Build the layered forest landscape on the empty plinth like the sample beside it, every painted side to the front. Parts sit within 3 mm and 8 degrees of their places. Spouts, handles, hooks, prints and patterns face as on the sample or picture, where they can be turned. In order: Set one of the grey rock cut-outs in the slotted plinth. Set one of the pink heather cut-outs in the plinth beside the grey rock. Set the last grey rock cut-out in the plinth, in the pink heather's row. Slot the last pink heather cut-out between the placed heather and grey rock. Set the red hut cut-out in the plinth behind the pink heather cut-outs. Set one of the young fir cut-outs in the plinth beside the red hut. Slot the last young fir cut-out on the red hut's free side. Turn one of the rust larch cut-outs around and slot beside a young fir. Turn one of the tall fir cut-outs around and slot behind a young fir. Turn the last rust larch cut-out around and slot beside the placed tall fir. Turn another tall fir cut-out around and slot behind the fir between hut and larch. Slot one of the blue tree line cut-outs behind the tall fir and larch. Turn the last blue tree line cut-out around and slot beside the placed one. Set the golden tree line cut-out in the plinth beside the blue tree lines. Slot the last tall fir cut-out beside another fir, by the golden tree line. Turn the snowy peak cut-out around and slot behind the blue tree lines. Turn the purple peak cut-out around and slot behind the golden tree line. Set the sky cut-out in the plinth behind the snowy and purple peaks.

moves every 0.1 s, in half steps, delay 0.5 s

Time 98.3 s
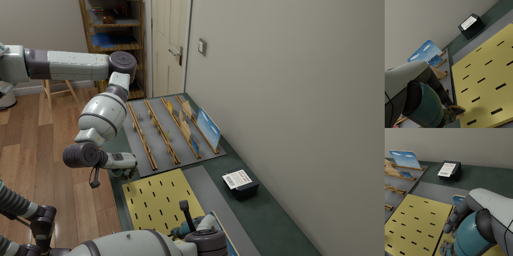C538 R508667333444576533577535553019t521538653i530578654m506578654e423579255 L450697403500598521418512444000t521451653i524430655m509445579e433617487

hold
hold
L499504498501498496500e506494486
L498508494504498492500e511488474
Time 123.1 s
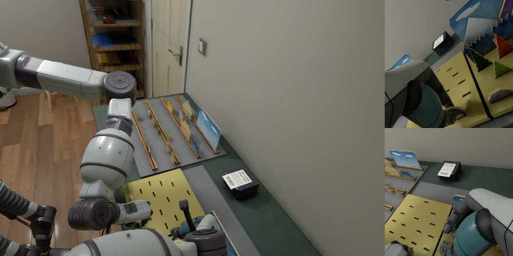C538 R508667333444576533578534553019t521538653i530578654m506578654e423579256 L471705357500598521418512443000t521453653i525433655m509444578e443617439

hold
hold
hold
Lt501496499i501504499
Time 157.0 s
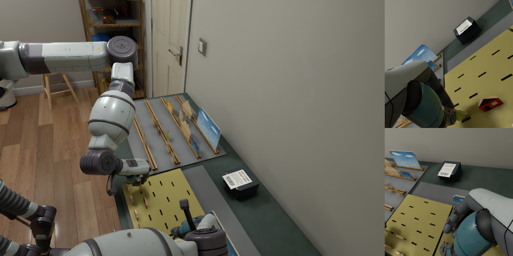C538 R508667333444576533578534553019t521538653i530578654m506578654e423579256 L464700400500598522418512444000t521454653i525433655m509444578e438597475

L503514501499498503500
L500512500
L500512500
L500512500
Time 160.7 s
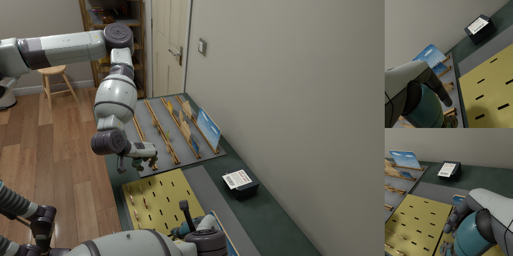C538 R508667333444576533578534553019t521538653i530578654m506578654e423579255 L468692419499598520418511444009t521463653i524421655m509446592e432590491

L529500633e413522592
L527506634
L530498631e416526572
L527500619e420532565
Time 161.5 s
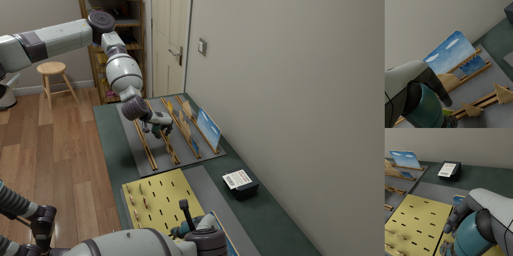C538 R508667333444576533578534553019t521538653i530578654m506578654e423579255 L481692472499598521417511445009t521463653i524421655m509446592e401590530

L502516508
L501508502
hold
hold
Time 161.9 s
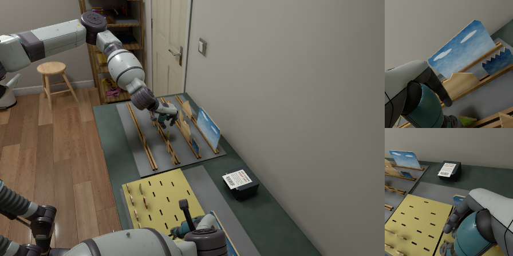C538 R508667333444576533578534553019t521538653i530578654m506578654e423579255 L485694492499598521417511445009t521463653i524421655m509446592e389594540

hold
L500518500500496500500
L500534500500494500500
L500550500e521518487
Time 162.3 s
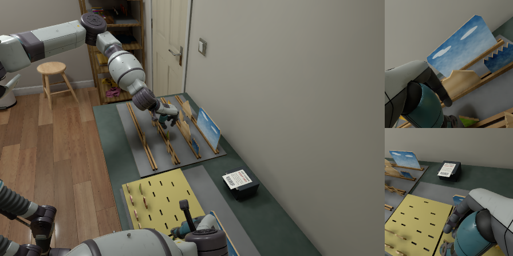C538 R508667333444576533578534553019t521538653i530578654m506578654e423579256 L485696494499598521417511446009t521463653i524421655m509446592e387595540

L502550499
L500542500
L500528500
hold
hold
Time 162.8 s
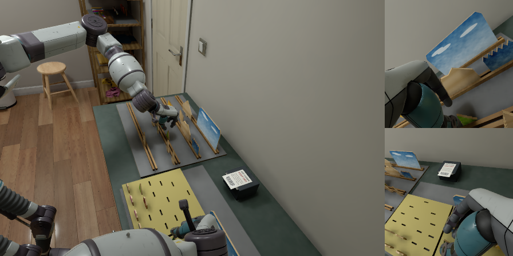C538 R508667333444576533578534553019t521538653i530578654m506578654e423579256 L485700494499598521418511444009t521463653i524421655m509446592e389597540

L500500500
hold
hold
Lt500498501i500505500
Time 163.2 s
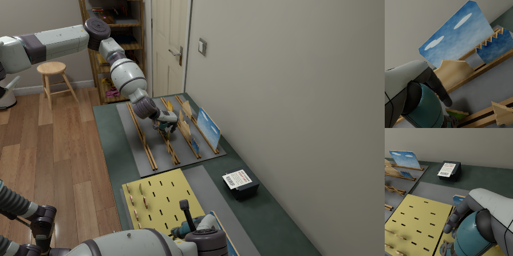C538 R508667333444576533578534553019t521538653i530578654m506578654e423579256 L486708494499598521418511444009t521463653i524421655m509446592e391601538

Lt500496501i500506500
Lt500495500i500507500
Lt500494500i501507500
Lt500494500i501507500
Lt500495500i501507500
Lt500494499
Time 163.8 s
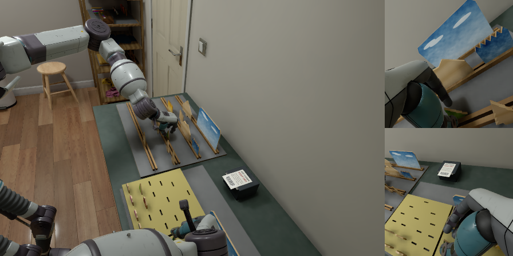C538 R508667333444576533578534553019t521538653i530578654m506578654e423579256 L485708494499598521418511444008t521463653i524422655m509446592e391601538

Lt501497499i501504499
Lt501493498i501507498m500500498
Lt501490497i501510497m500501496
L500498500t501489496
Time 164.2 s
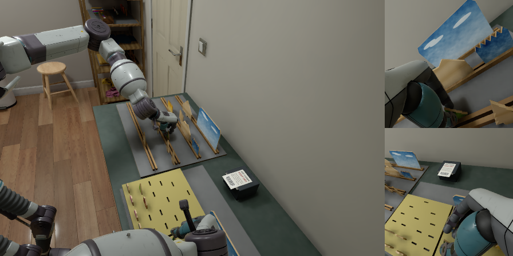C538 R508667333444576533578534553019t521538653i530578654m506578654e423579256 L485708494499598521418511444000t521456654i524431656m509446592e391601538

L500492500m500500496
L499474498m500500496
L498448494t501490497m500500496e491474505
L498426480m500500496e494464502
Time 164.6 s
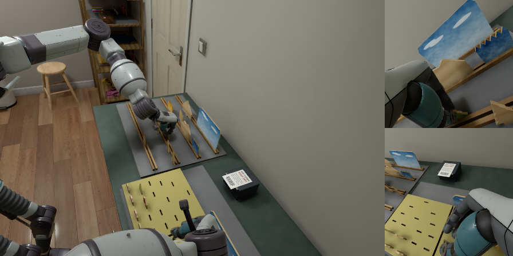C538 R508667333444576533578534553019t521538653i530578654m506578654e423579256 L485708494499598521418511444000t521455654i525434655m509446592e391601538

L500412458e505460494
L496418428m500500496e522464483
L496432399e544470467
L495454378e567478448
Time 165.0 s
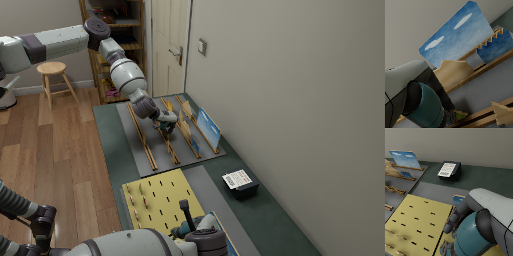C538 R508667333444576533577534553019t521538653i530578654m506578654e423579256 L485706494499598521418511444000t521455653i525435655m509446587e391600539

L494476366m500499498e582488433
L494492359e590494419
L492500360e590502413
L492502360e587506408
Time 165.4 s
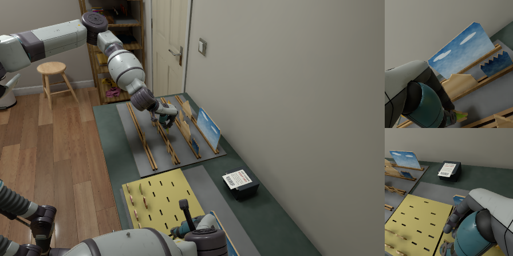C538 R508667333444576533577534553019t521538653i530578654m506578654e423579256 L485690486500598520418511444000t521455653i525435655m509446582e391593538

L492500362500500500500e581508403
L494498361e577508396
L492502360e573514391
L492500360e567514387
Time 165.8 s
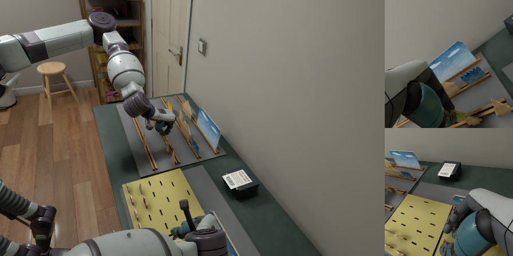C538 R508667333444576533577534553019t521538653i530578654m506578654e423579256 L483684460499598521418511444000t521455653i525435655m509445579e406590525

L492500360e562516382
L492500362500502500500e553516383
L492500362e547512376
L491502364e540484366
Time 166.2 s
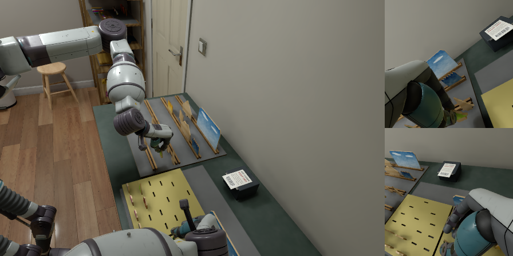C538 R508667333444576533577535553019t521538653i530578654m506578654e423579256 L482684432500598521418512444000t521455653i525435655m509445579e423591506

L491506371e532484368
L495518389e523506386
L495544416e516536416
L498558446e509542441
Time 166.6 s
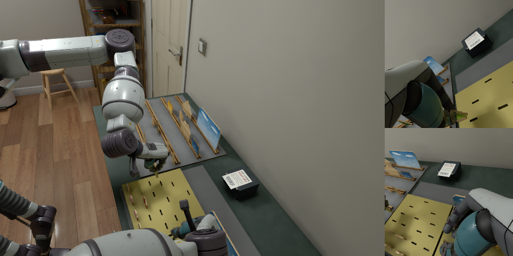C538 R508667333444576533577535553019t521538653i530578654m506578654e423579256 L480684404499598521418512444000t521455653i525435655m509445579e435594482

L500566473e505544463
L500556492
L497538499t502489497m500499500
L500516500
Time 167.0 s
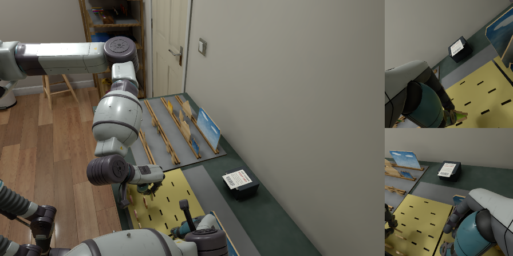C538 R508667333444576533577535553019t521538653i530578654m506578654e423579256 L478686378499598521418512444000t521455653i525435655m509445579e442594457

L500506500
hold
hold
L501502502499498498500
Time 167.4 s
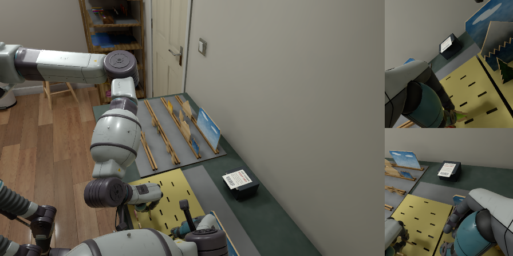C538 R508667333444576533577535553019t521538653i530578654m506578654e423579256 L478698370499598521418511444000t521455653i525435655m509445579e444602448

L501504504501496497500
L501508504501496497500
L503508501501498497500
L502510499
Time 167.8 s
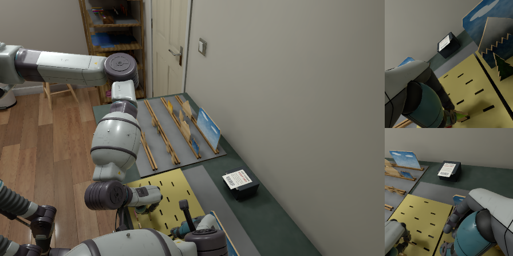C538 R508667333444576533578534553019t521538653i530578654m506578654e423579256 L478700370500598521418512444000t521455653i525435655m509444579e444604448

L502510499499500498500
L500512500
L500512500
L499516498
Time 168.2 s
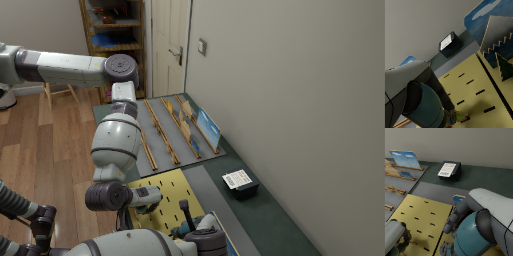C538 R508667333444576533578534553019t521538653i530578654m506578654e423579256 L478701371501598521419513443000t521455653i525435655m509444579e444604447

L499518498
L498514501e501502496
hold
hold
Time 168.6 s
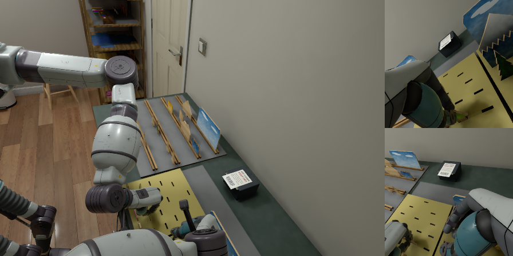C538 R508667333444576533578534553019t521538653i530578654m506578654e423579256 L479703371502598521419514442000t521455653i525435655m509444579e444606447

hold
hold
Lt502495499i501504499
Lt500501500i500499500
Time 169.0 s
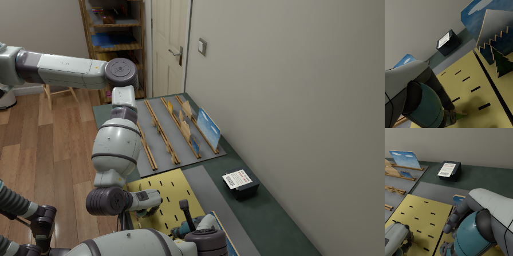C538 R508667333444576533578534553019t521538653i530578654m506578654e423579256 L479706370502598521419514442000t521455653i525435655m509444579e444608446

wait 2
Lt500500499i499498501
Li499496501
Lt500504500i498489502m500500501
Lt500508500i498486499m500501506
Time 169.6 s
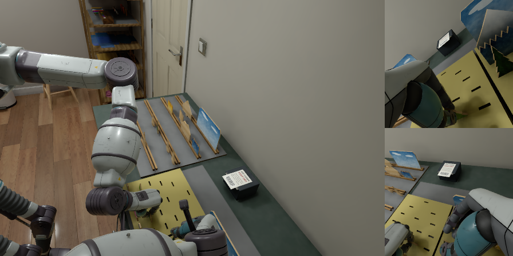C538 R508667333444576533578534553019t521538653i530578654m506578654e423579255 L479706370502598521419514442000t521455654i525434655m509444579e444607446

Lt500508500i498486500m500502509
Lt501504500i500494499m500503506
Lt501500500i500500499m500502505
Lm500501504
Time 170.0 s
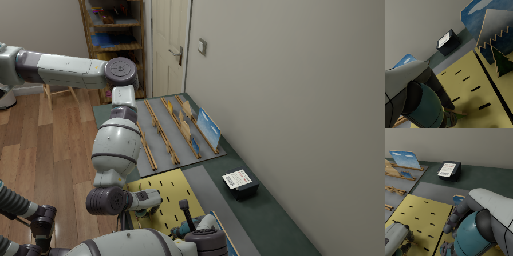C538 R508667333444576533578534553019t521538653i530578654m506578654e423579255 L478706370502598521419514442000t521457653i525434656m509444579e444607446

L502496499t500498500
L502490499t500498500i500501500m500499502
L500474500m500499502
L499454503
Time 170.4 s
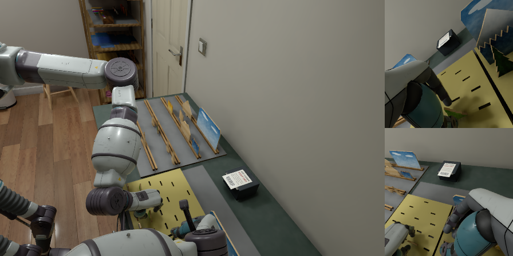C538 R508667333444576533578534553019t521538653i530578654m506578654e423579255 L479706370502598521419514442012t521465653i523419656m509447587e444607446

L502436512m499499502e498456521
L503428529503500501500e496446535
L505438557503500503500m500499501e492450555
L507460588506502505500e488460575
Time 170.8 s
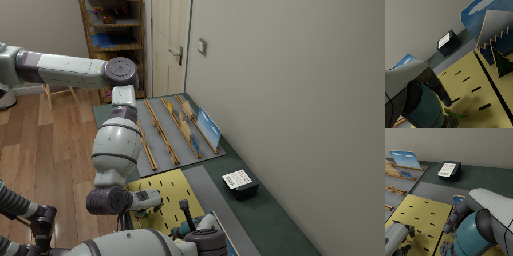C538 R508667333444576533578534553019t521538653i530578654m506578654e423579255 L479705370502598521419514442008t522463653i523421655m509447591e444607446

L512480613506502505500e482468591
L513494628508502506500e477472600
L513498634508502506500e471476601
L511500635508502506500e465478603
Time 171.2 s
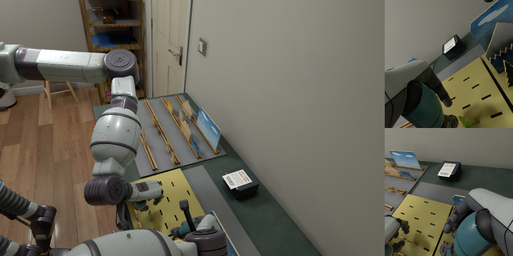C538 R508667333444576533578534553019t521538653i530578654m506578654e423579256 L479694373502598522419514443008t522462653i523422655m508446593e443599450

L509502636508502506500e461480602
L513500634508502504500e457478597
L513500636509502503500e455480590
L513500636509502503500e450480589
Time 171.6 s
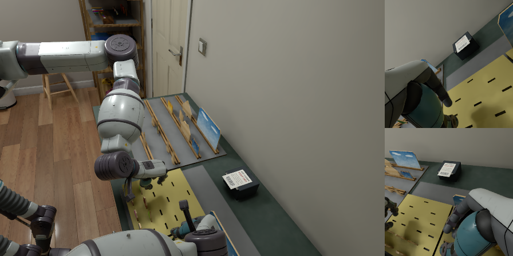C538 R508667333444576533577534553019t521538653i530578654m506578654e423579255 L481688394499597526418514444008t522462653i523422655m509446593e440592468

L511500635508502506500e447482586
L511502635508502506500e446486582
L512500624508502504500e447488573
L509504608507502502500e449512571
